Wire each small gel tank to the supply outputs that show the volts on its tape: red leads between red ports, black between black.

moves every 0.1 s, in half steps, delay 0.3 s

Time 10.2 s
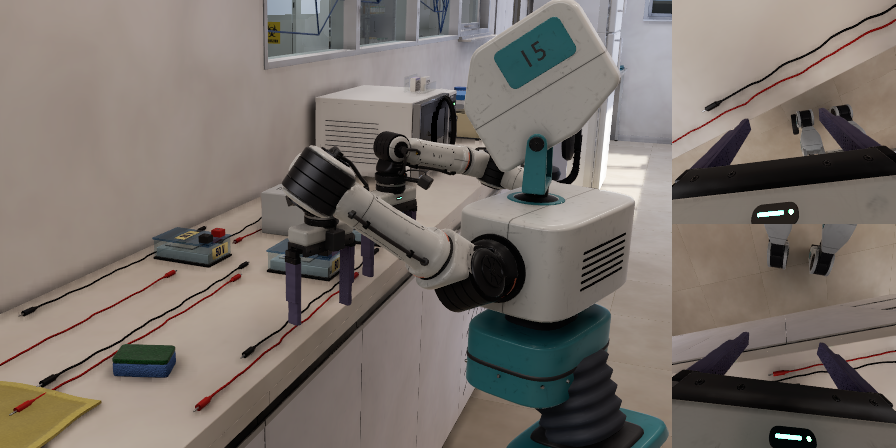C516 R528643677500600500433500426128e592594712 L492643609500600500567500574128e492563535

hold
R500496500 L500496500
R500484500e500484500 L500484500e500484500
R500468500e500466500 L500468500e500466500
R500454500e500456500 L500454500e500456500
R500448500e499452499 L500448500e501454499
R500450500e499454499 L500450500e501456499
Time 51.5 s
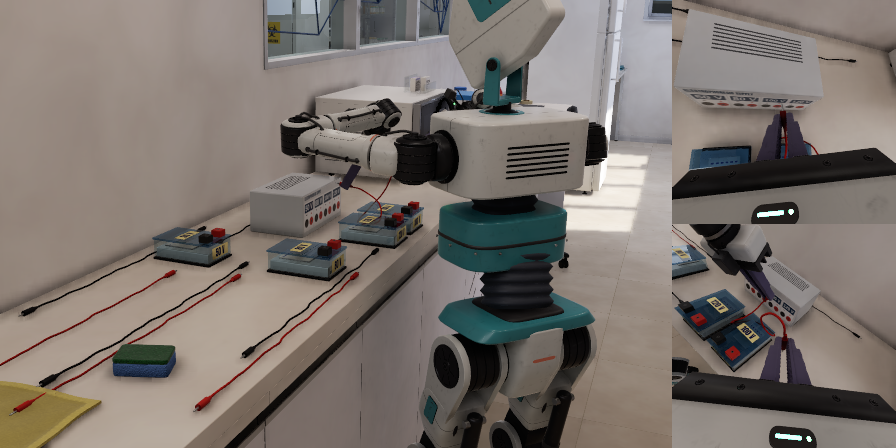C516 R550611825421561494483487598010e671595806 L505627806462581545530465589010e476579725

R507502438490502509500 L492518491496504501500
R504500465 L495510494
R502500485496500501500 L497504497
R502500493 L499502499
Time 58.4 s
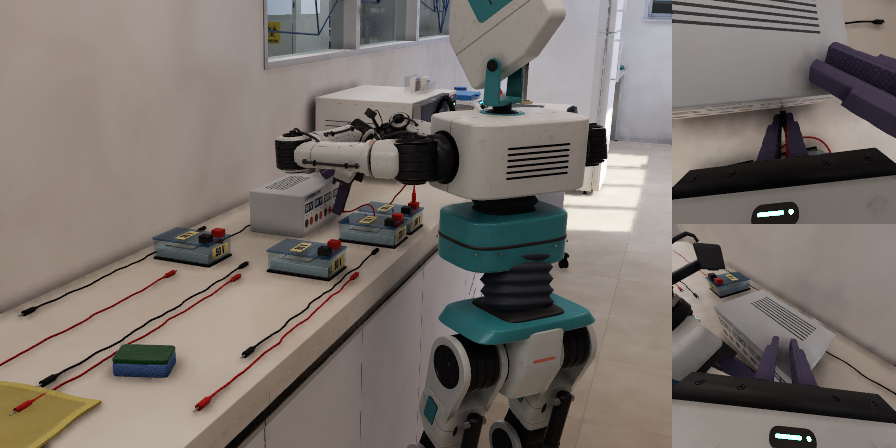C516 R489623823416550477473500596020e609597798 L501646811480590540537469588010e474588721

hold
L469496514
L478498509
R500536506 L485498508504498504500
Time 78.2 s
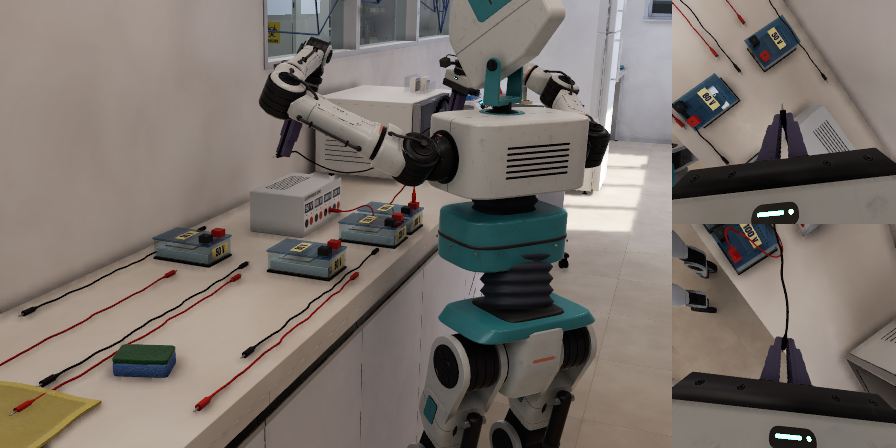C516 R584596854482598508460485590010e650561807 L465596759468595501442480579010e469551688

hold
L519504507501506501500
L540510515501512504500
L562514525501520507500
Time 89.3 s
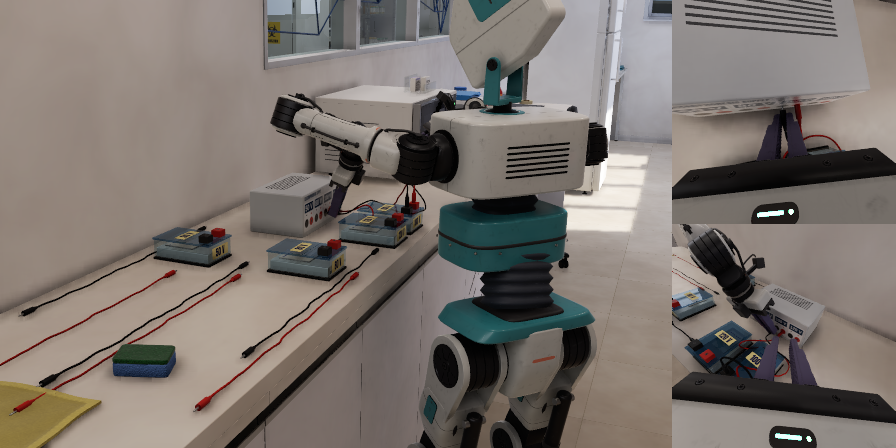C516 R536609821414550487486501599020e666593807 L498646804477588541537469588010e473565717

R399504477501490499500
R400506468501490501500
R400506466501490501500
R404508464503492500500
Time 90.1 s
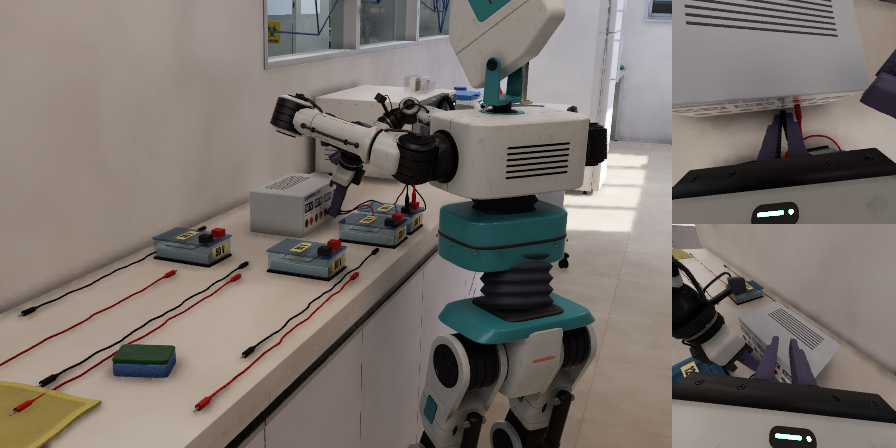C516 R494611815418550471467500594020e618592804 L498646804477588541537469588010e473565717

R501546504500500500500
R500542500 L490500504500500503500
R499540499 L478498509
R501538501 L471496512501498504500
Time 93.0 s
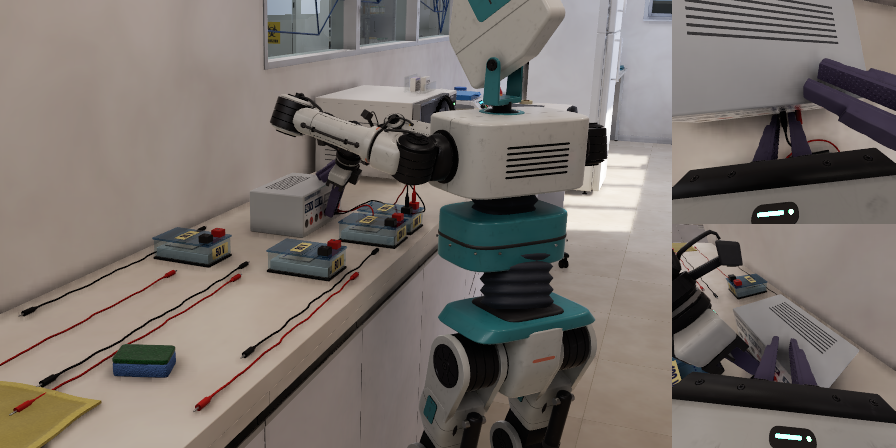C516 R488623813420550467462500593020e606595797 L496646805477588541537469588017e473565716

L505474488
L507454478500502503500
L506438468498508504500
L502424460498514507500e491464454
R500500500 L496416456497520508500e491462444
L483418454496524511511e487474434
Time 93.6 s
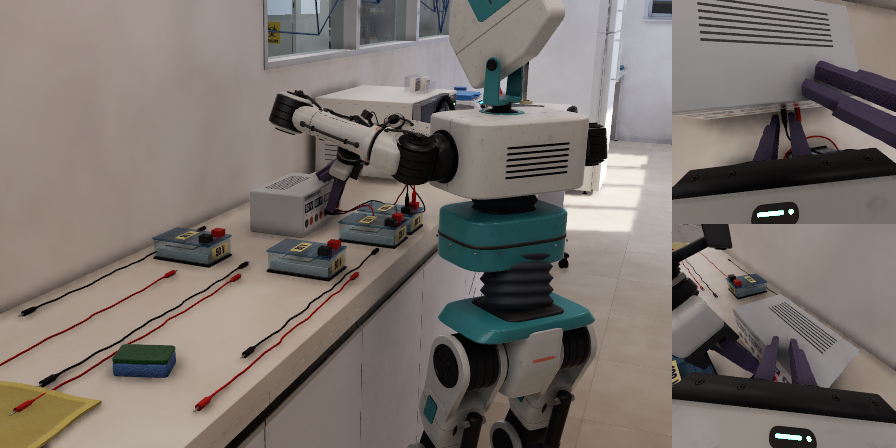C516 R488623813420550467462500593020e606595797 L496640803476588541537469587017e472563714

L463424455496526511500e483488424
L440444462496528511500e482502422
L418470474496528511500e480520429
L403490481495526512500
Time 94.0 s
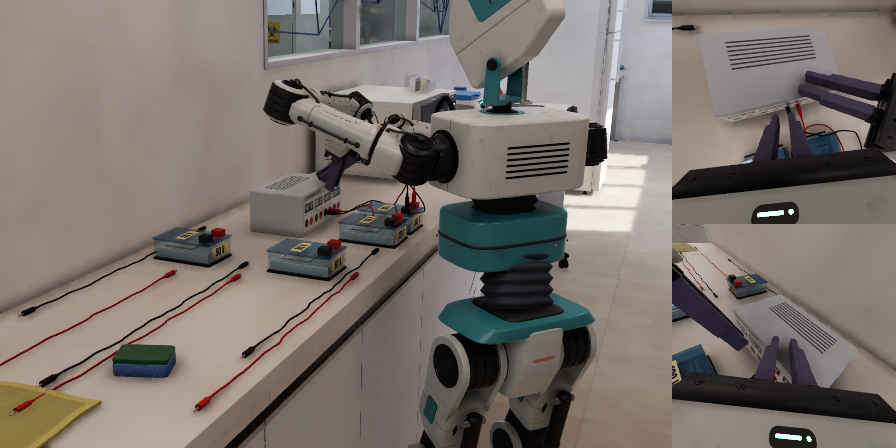C516 R488623813420550467462500593020e606595797 L495623793477587544552473581017e470556701

L400500487496524511500
L400504490498524513500
L399506488498522513500
L399506488496522511500
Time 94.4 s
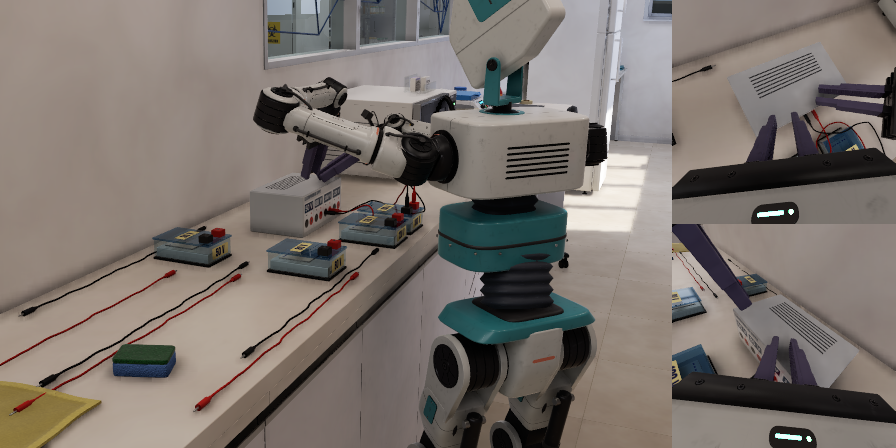C516 R488622813420550467462500593020e606595797 L479614787479586546570480569028e466559686

L400506490496524511500e498512480
L401506491498524513500
L399506491498524513500
L400514492496524511500
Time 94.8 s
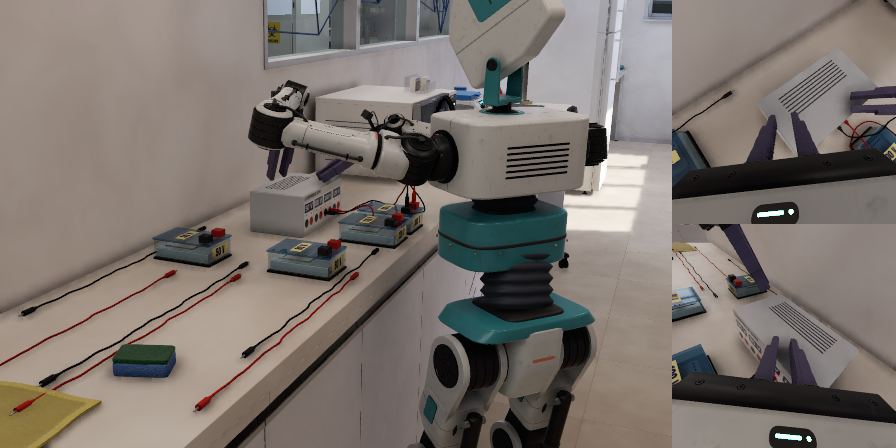C516 R488623813420550467462500593020e606595797 L456615784480586548582487556028e464566677

L404524497498524513500
L412538503499526514500
L419554508498528513500
L428564513498526513500
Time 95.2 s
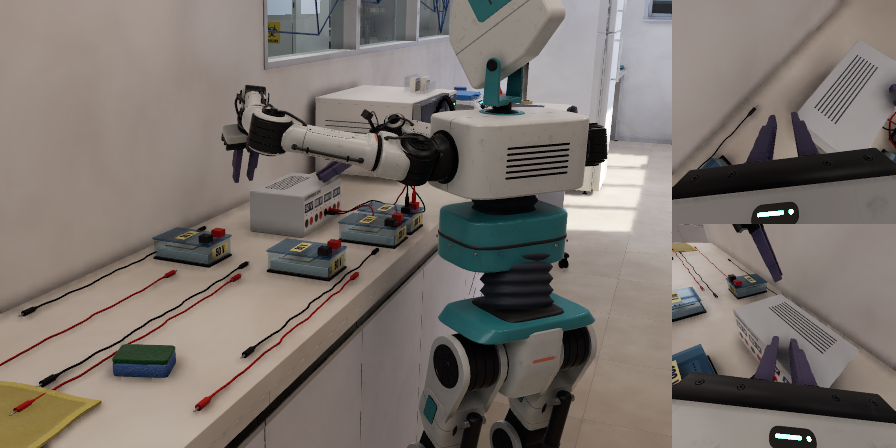C516 R488623813420550467462500593020e606595797 L434618782483585550592495540028e463569676

L444572518498524513500e500518545
L459566517498520513500
L475550514498514510500
L487532509500508506500
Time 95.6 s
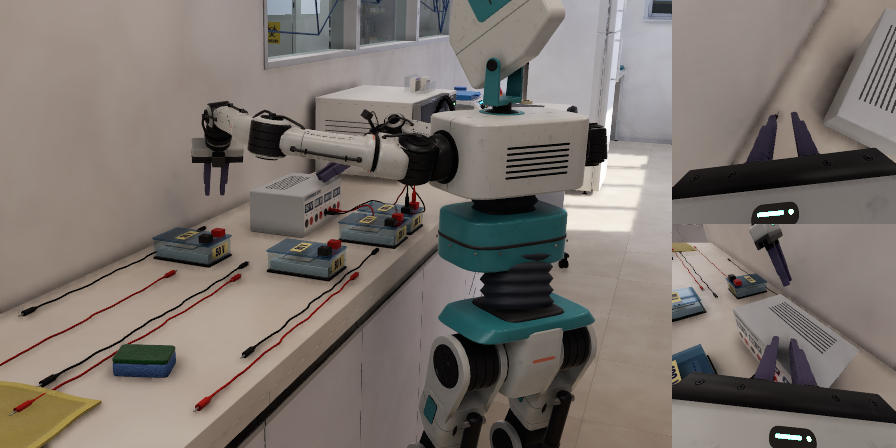C516 R488623813420550467462500593020e606595797 L416629783486585552598504521028e463573683

L494516505500504503500
hold
L500500503
L499500501500500500500
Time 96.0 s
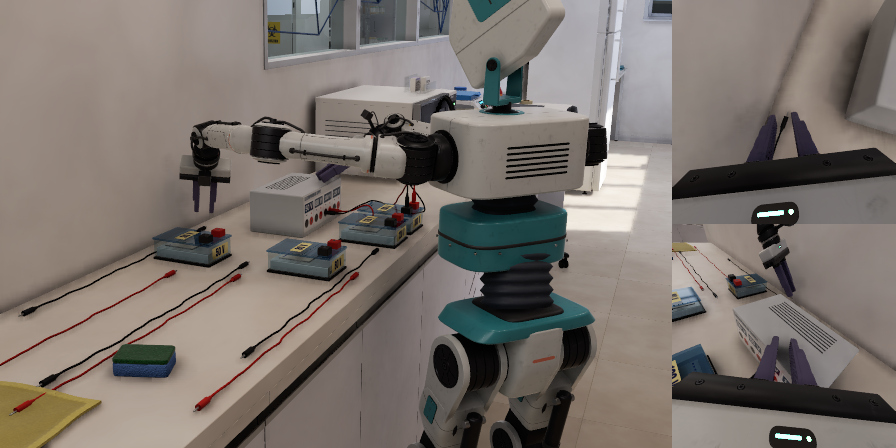C516 R488623813420550467462500593020e606595797 L410640786487584552599510509028e463577691

L500502500
hold
hold
hold
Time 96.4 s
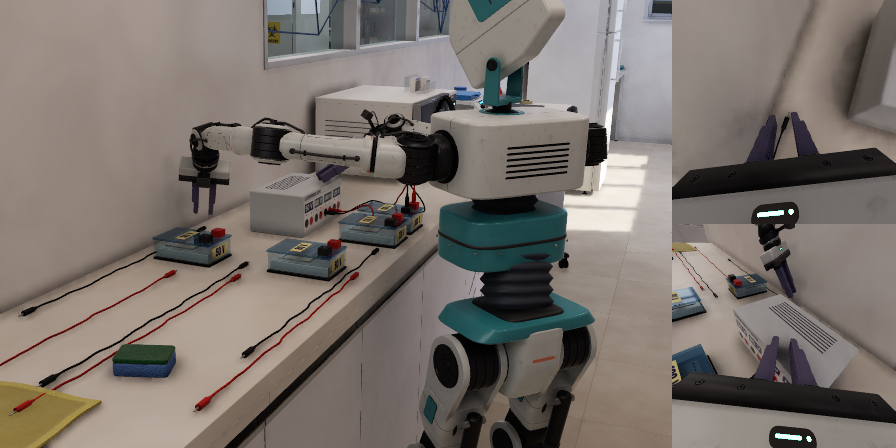C516 R488623813420550467462500593020e606595797 L409641787487584552599510508028e463577692

L496514498498502494500
L493530498496506490500
L494540500495506488500
L494540500496506490500
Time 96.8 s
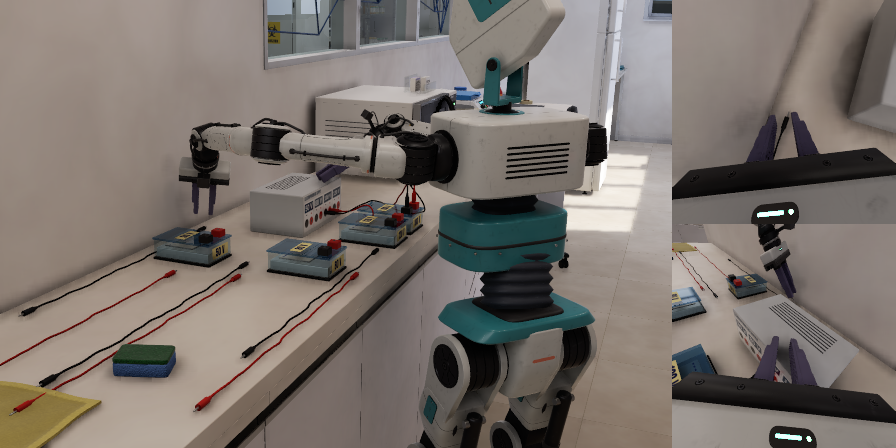C516 R488623813420550467462500593020e606595797 L409641787487584552599510508028e463577692

L497538500
L499536499
L500520500
hold
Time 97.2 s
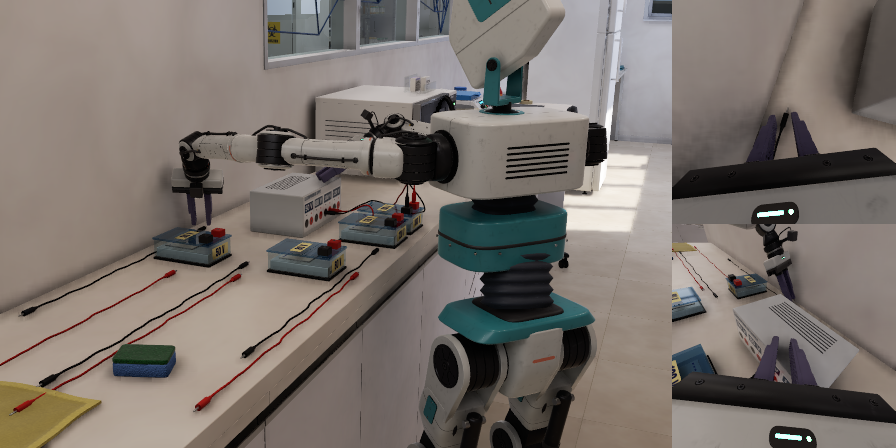C516 R488623813420550467462500593020e606595797 L408650786497587550600502503028e465582701

hold
L499500499500500500472
hold
hold
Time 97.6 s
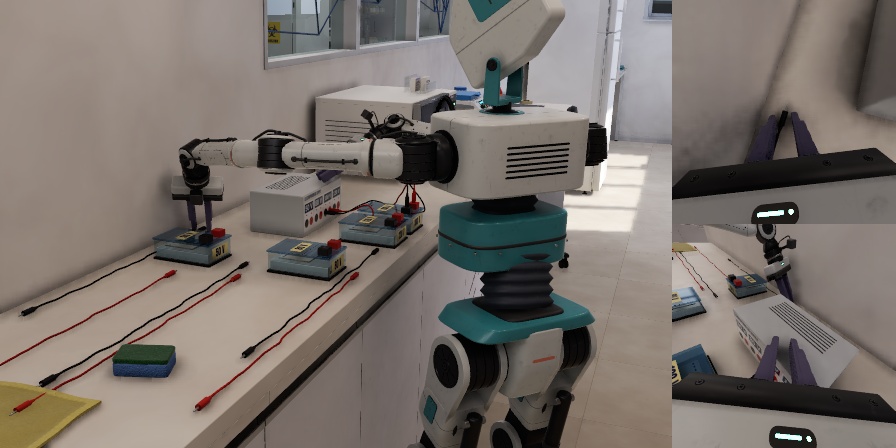C516 R488623813420550467462500593020e606595797 L408653786496587550600502503028e465585702

hold
hold
hold
hold
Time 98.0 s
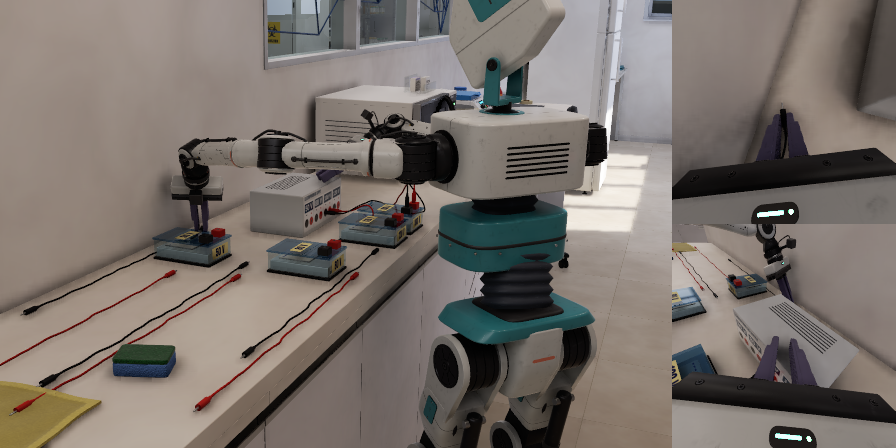C516 R488623813420550467462500593020e606595797 L408653786496587550600502503011e465585702

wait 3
L507482499500494497500
L517462493502486496500
L532450482503480495500e486458424
L550450475506476492500
L569462469506472492500
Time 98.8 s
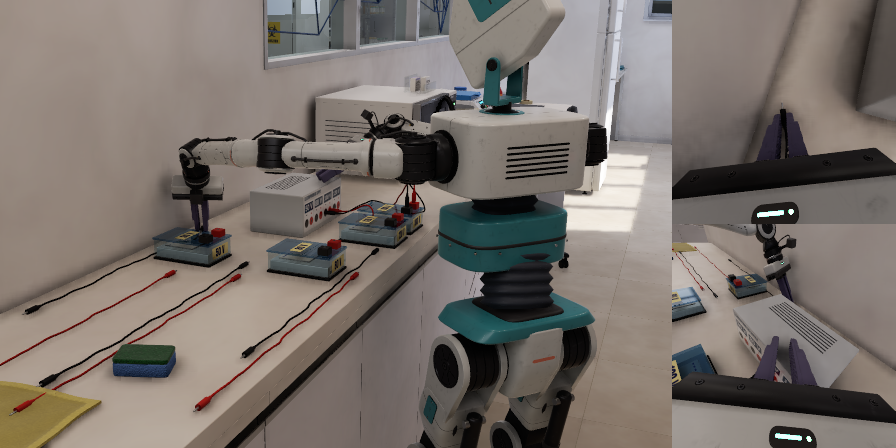C516 R487623813420550467462500593020e606595797 L408652786496587550600501505010e465584701

L586476464505470490500
L596486461506468489500
L599490461506468489500
L599490461504470489500
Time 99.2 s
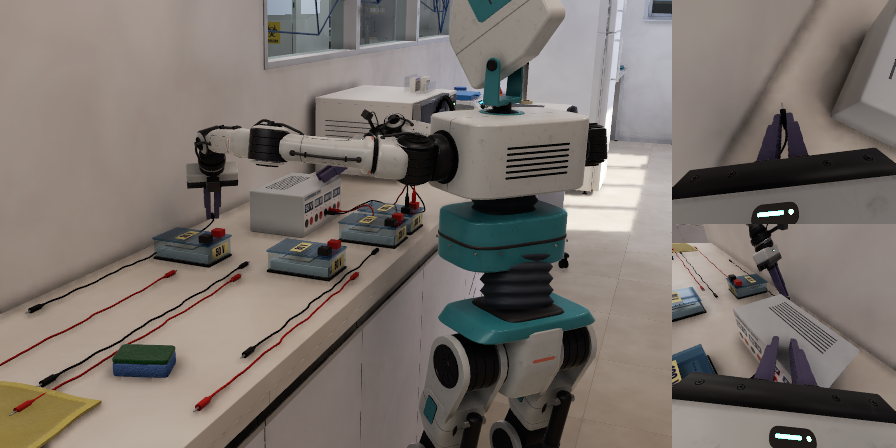C516 R488623813420550467462500593020e606595797 L418642781490585552597497524010e462576681

L597490459504470489500
L596490458505468490500
L596490458505468490500
L597490462504468489500
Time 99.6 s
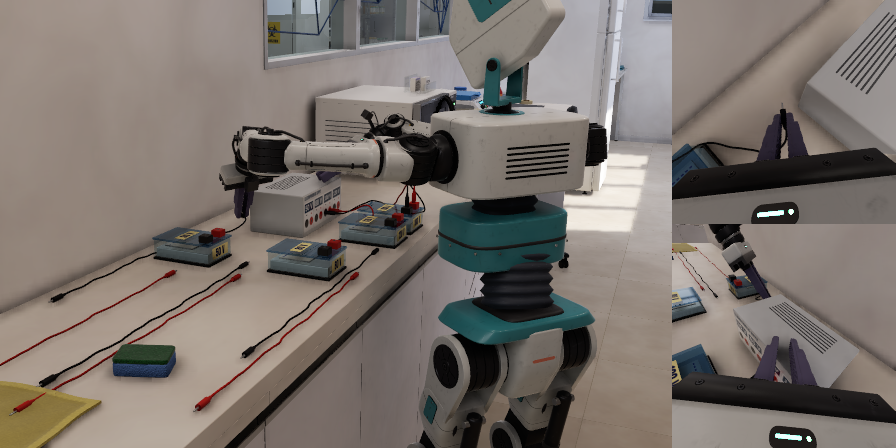C516 R488623813420550467462500593020e606595797 L439639772483583553588489546010e464578663

L598490466504468489500
L592492480505466490500
L580494496506464489500
L569496511506466489500e484462570
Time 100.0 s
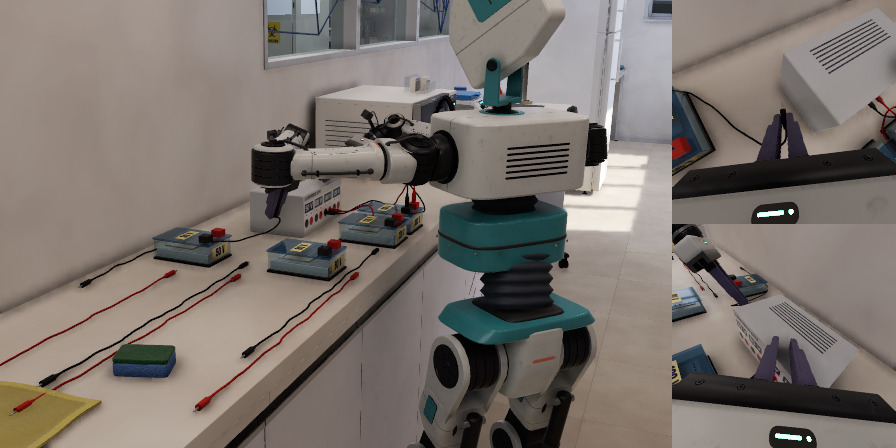C516 R488623813420550467462500593020e606595797 L460636763475582551573481565010e467582654

L558498521505468490500
L545498521503472492500
L536500519503478492500
R495498488 L520498514502488496500
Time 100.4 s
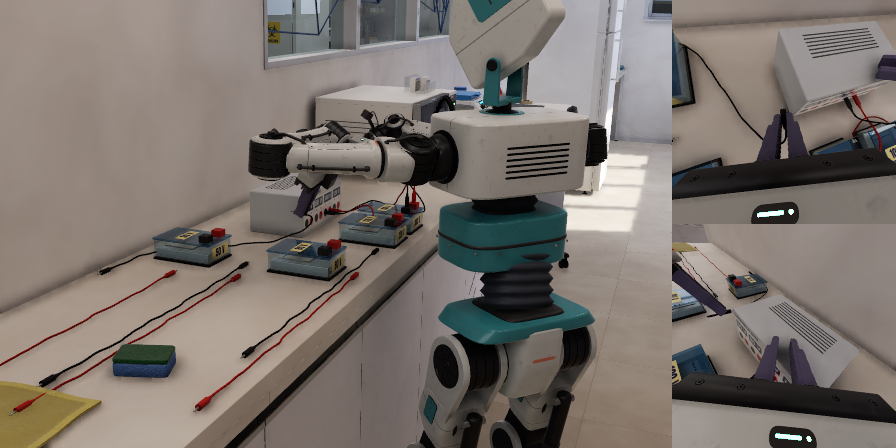C516 R488623813420550467462500593020e606595797 L478634761468582548552473581010e464577663

R488496471 L507500505500496497500
R480496451
R473494436
R472494432
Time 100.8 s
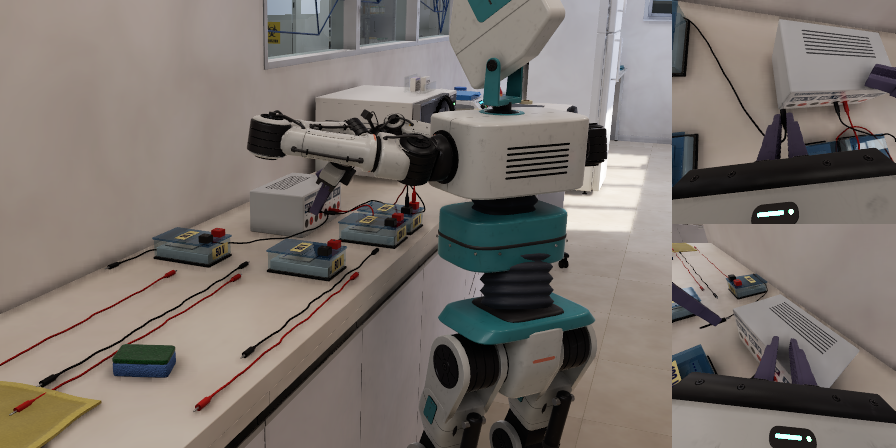C516 R487622812420550467462500593020e606595797 L486634766464582544537469588010e463571678

R474496437
R475500442
R477500443
R479500449
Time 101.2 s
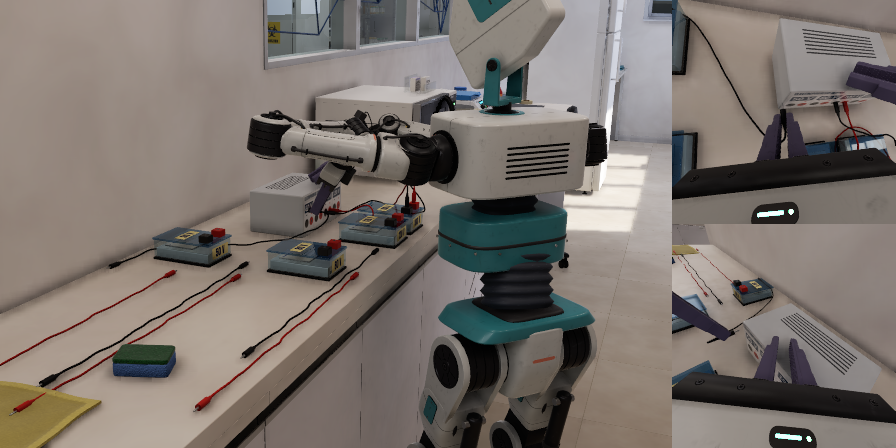C516 R482621799420550467462500593020e607596797 L486634766465583544537469588010e463571677

R483502456
R489502472
hold
hold
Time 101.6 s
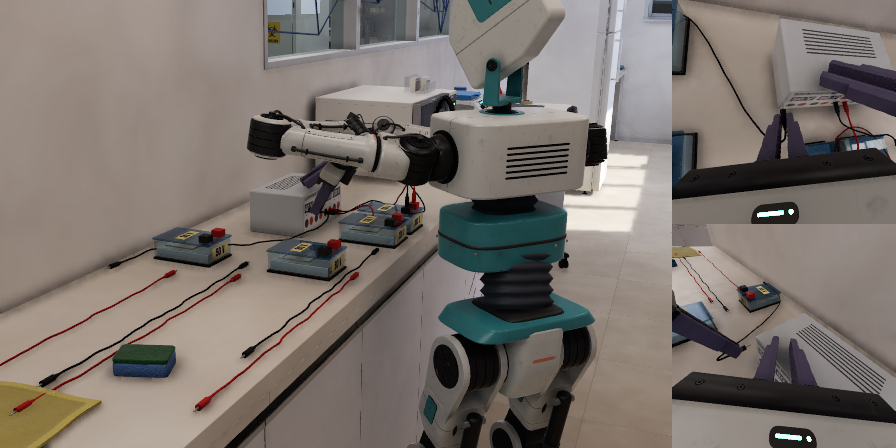C516 R477621787420550467462500593020e604596795 L486634766465583544537469588010e463571677

L504506504
R500500500 L505514509
L506520513
L508524515
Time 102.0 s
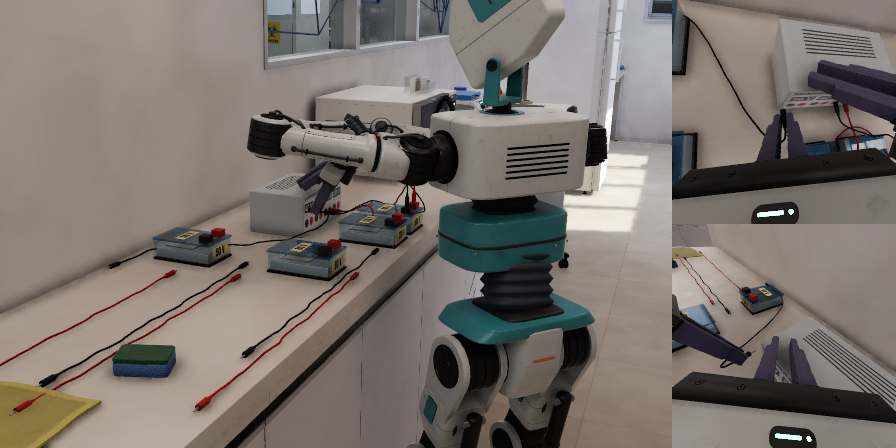C516 R475622783420550467462500593020e603596794 L486634766465583544537469588010e463571677

L509528519501500501500
L509532519
L510530518e504498534
L507526517
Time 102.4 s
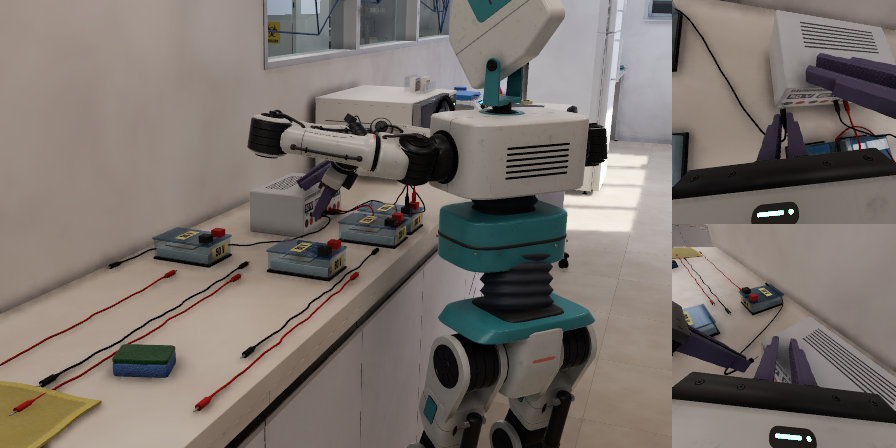C516 R475622783420550467462500593020e603596794 L487638768465583544537469588010e463571682

L501516513
R500502500 L494508508
R500512500 L490502506
R500524500 L488500505
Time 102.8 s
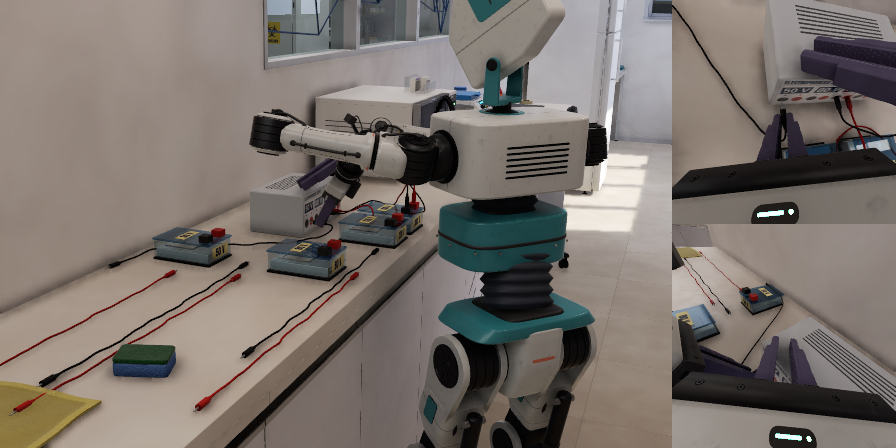C516 R475622783420550467462500593020e603596794 L489644772464582544537469588010e463571689

R500530500 L488500505
R501534499 L488500505
R501538501 L490500504
L493500504
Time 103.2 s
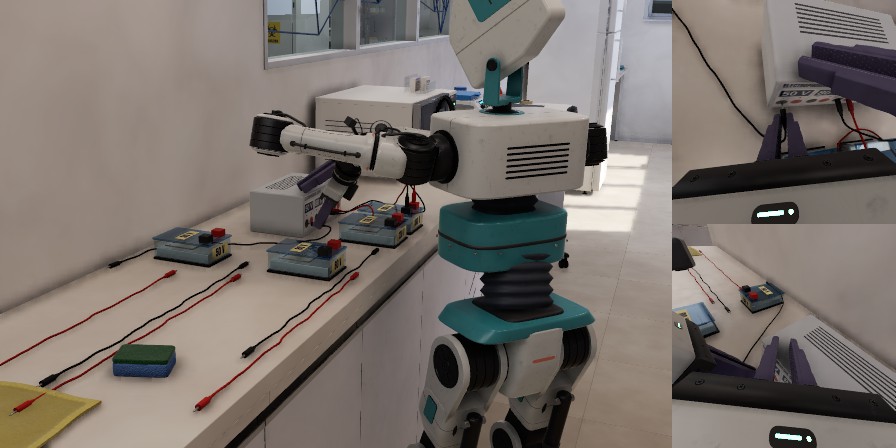C516 R475623783419549467462500593020e603597794 L487646774464582544537469588010e463572689

hold
hold
L481498509500498503500
L468496512501498504500
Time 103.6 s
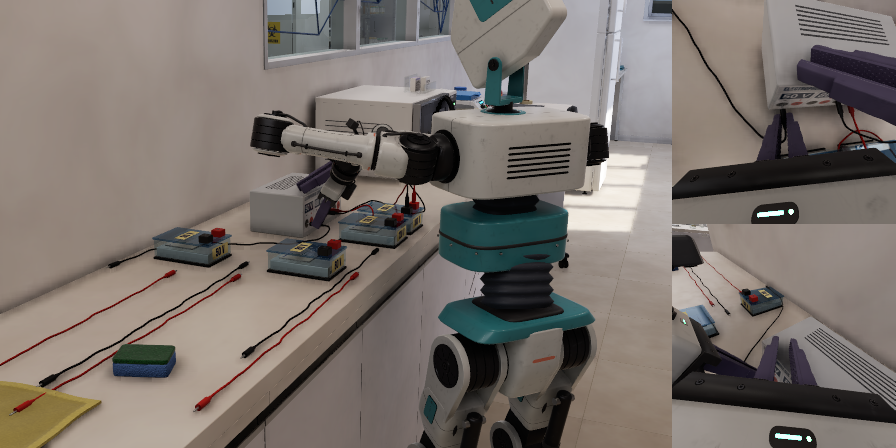C516 R475623783418546467462500593020e604599794 L486645774465582544537469588010e463572688

L468494512
L464494513502496506500
R501538504 L467496514
L471498512
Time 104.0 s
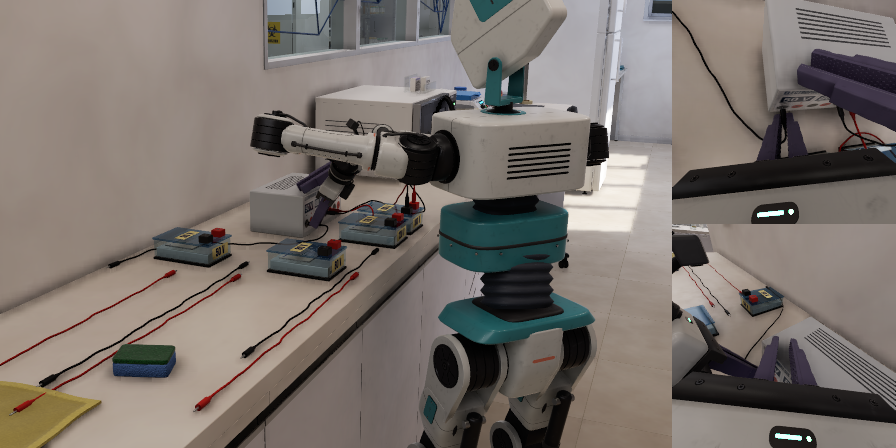C516 R475623783418546467462500593020e604600794 L485645775464582544537470588010e463572688

L481498509504496504500
R500534506 L487500506503498503500
R501516504 L493500504
R501498504 L497500503501498501500
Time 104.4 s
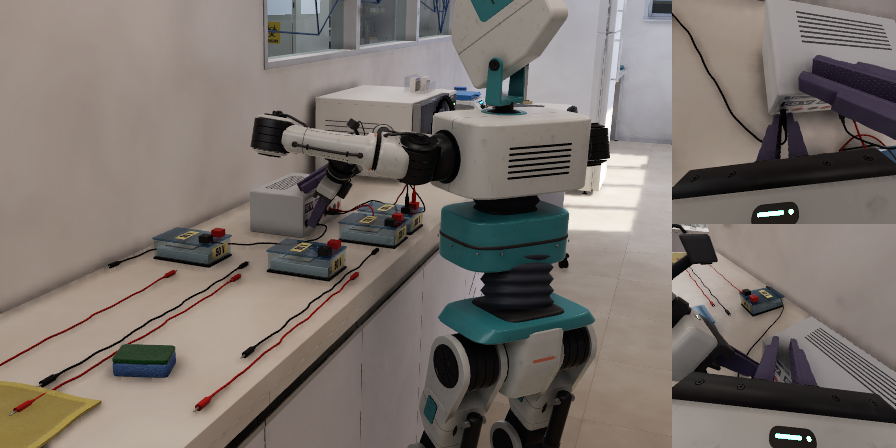C516 R475623783418546467463500593020e604600794 L484645775464583543537470588010e463572688

R499492501 L499500501
hold
hold
hold
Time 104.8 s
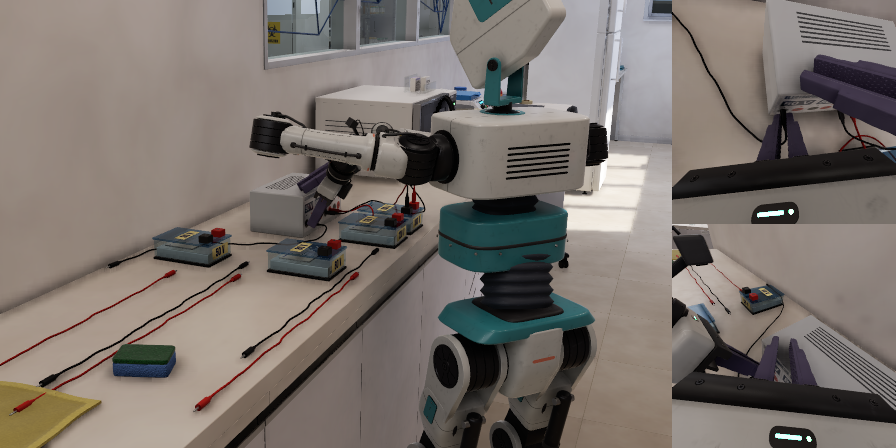C516 R475623783419549467462500593020e604598794 L484645775464582544536469588010e463573688

L497500500500500500510
L497500500500500500507
hold
hold
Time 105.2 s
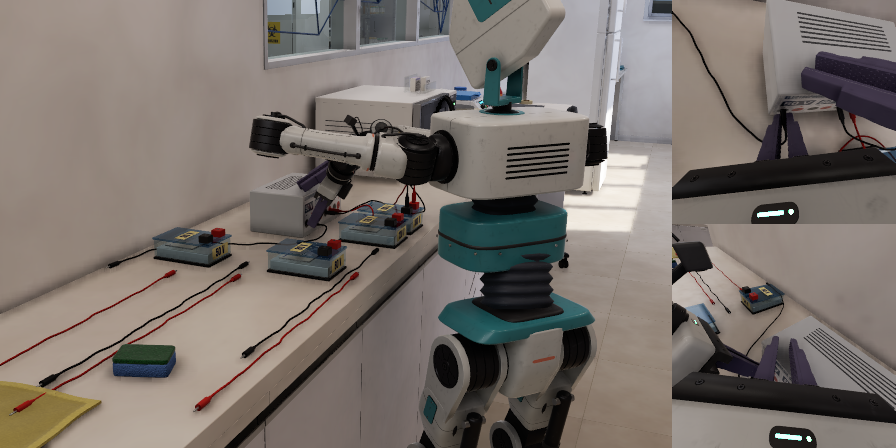C516 R475622783420550467462500593020e603597794 L484645775464582544536469588010e463573688

L499500501
hold
hold
hold
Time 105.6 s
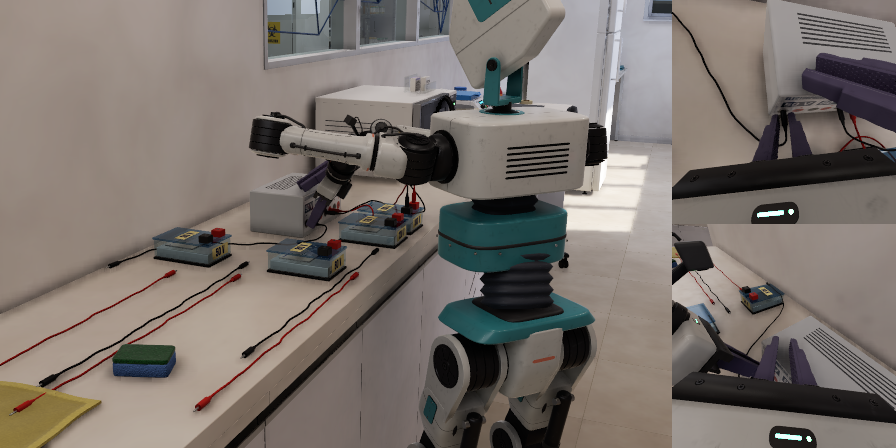C516 R475622783420550467462500593020e603597794 L483645775464582544536469588017e463573688

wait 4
L501498499
L506484489
L511466479
L508450464499496501500
L499440450499490501500e504480465
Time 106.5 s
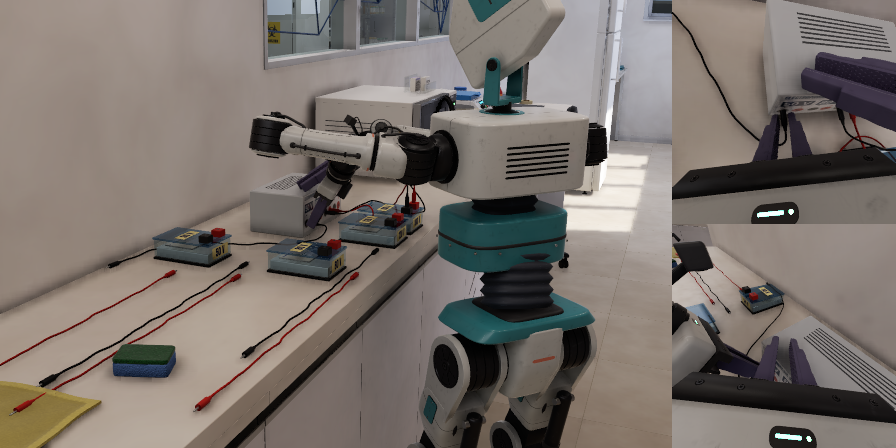C516 R475622783420550467462500593020e603597794 L484645775464582544536469588017e463572688

L487436440497484500500e503482452
L472438432496480501505e501494441
L450452432496478501500e503510434
L430468436496478501500e506522431
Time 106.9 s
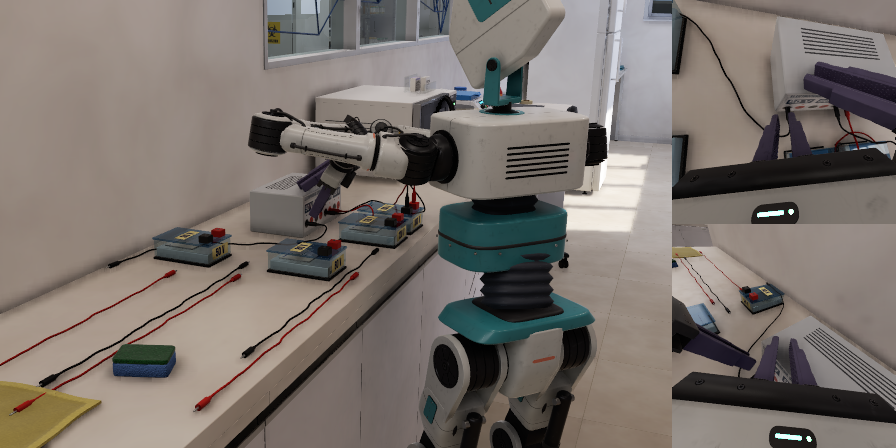C516 R475622783420550467462500593020e603597794 L485635768462582542534470589017e463570682

L416480444496478501500
L411492451496480501500
L406496455496480501500
L406498455496478501500
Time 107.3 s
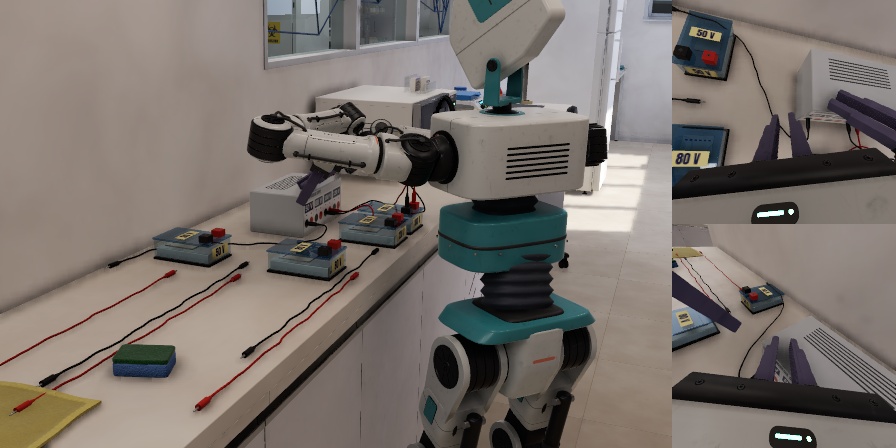C516 R475622783420550467462500593020e603597794 L475624753456583534520472594017e464572667

L406496455496480501500
L406496455497480503500
L406496455497480503500
L408496453496480501500
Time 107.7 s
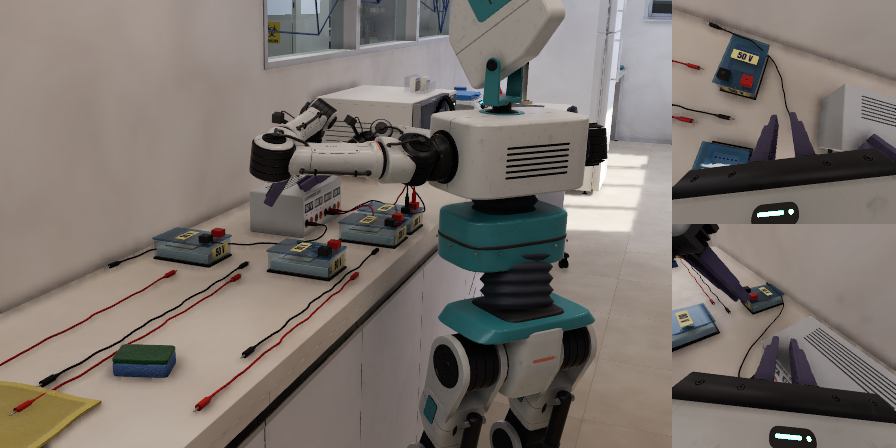C516 R475622783420550467462500593020e603597794 L455622743451584525505475597022e466579655

L408496456497480503500
L408498456497480503500
L408496456497480503500
L409496455496480501500
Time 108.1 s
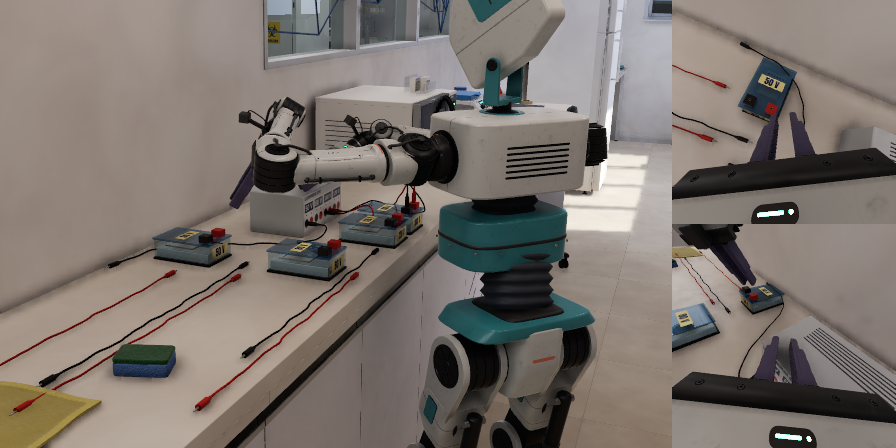C516 R475622783420550467462500593020e603597794 L434621733448584515490477597022e468583650

L408498456496480501500
L406500457497480503500
L408510459497480503500
L409522463496480504500
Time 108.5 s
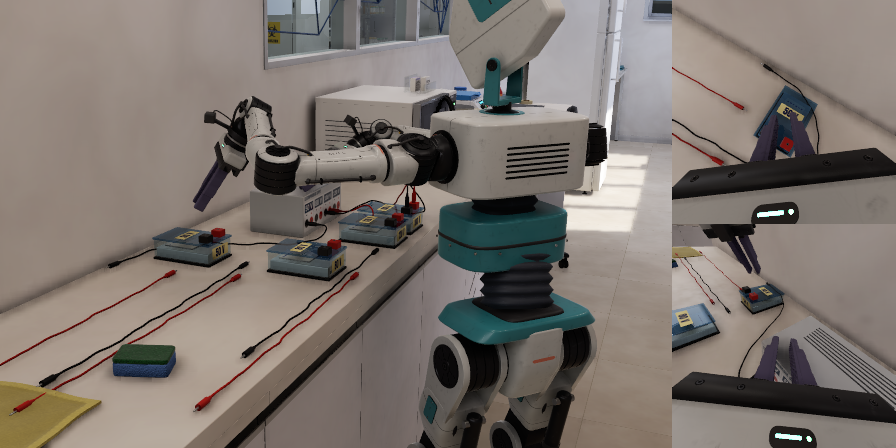C516 R475622783420550467462500593020e603597794 L414621722447584504476480595022e468583649

L411536469496478504500
Re500500500 L417548475497478503500e487478546
L425556481497480503500
L433556487498482504500
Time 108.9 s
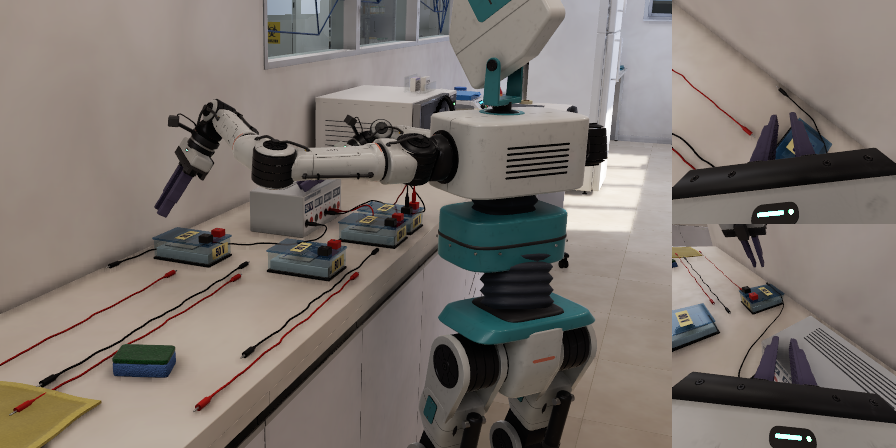C516 R475622783420550467462500593020e603597794 L393623713446584494461482591022e467581654

L451554493497486503500
L468540497499490501500
L484522500
L494508502
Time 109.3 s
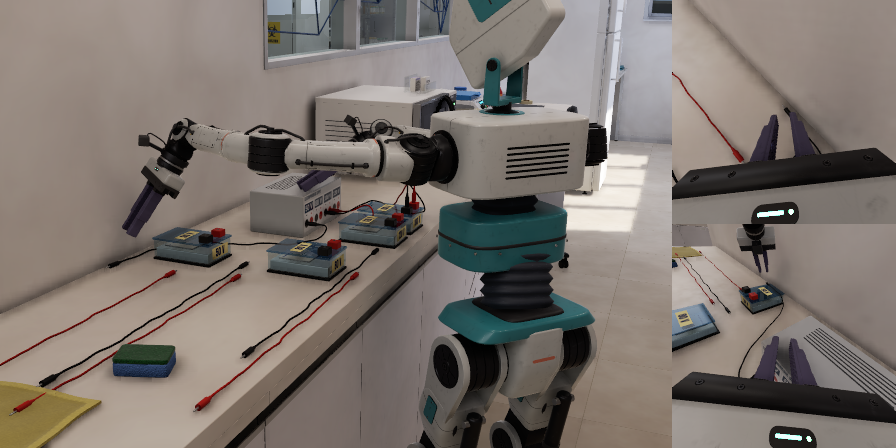C516 R475622783420550467462500593020e603597794 L376635708447583483448484584022e464577666

hold
hold
hold
hold
